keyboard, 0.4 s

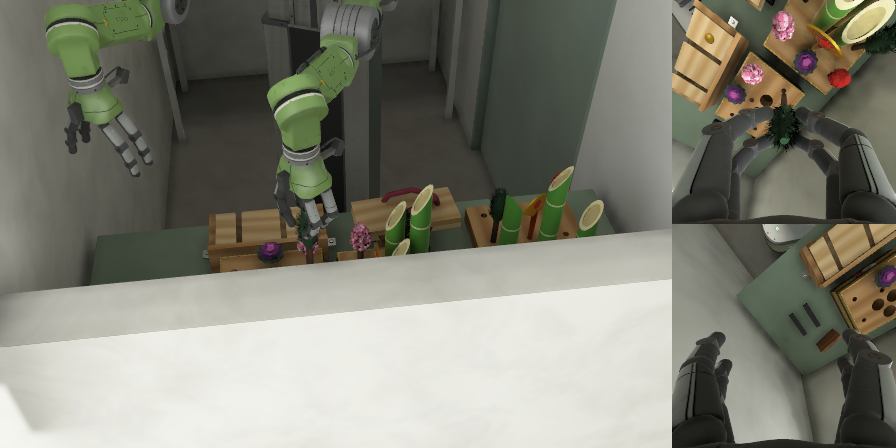R -443 884 1093, 0 100 0, 88 0 -48, 126, tips 18 -74 147, 18 74 147, -18 74 147, -18 -74 147. L -78 934 954, 0 100 0, 66 0 -75, 23, tips 19 20 146, 18 -20 146, -18 -20 146, -18 20 146. Base. Camera 1188, -2 70 71, 100 3 0

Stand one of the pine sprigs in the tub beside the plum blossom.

L> f26 w1 e1 x15
